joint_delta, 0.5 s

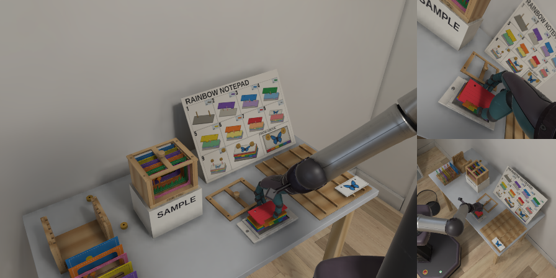R joints 16 68 47 114 36 -30 -83, 470 232 58, 0 0 -100, 78 63 0, 47, tips 15 16 125, 23 77 125, 6 78 125, -10 41 61, -22 40 55. Torso joints 735. Base. Camera -268 314 811, 81 10 -57, 12 -99 -1

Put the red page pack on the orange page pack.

R502508498498490498502485t500503500i500498500m500498500r500500500l500500500
